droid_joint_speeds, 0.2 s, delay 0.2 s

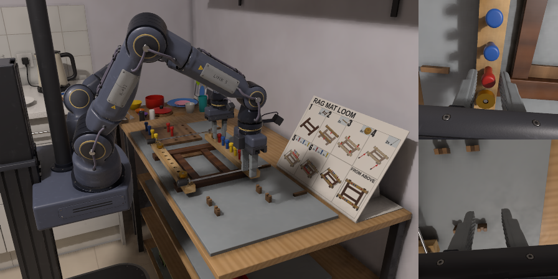R joints 17 24 -2 93 -22 58 -7, 460 -380 153, 0 0 -100, 0 -100 0, 35. L joints -3 60 25 70 -45 68 -50, 572 57 88, 0 0 -100, -100 1 0, 29. Torso joints 514. Base. Camera -33 -1215 645, 37 85 -38, 91 -41 -1

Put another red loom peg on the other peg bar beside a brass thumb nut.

[0.00, 0.00, 0.00, 0.00, 0.00, 0.00, 0.00, 0.69, -0.01, -0.06, 0.01, 0.01, 0.03, 0.04, -0.01, 0.68, 0.000, 0.000, 0.000, 0.00]
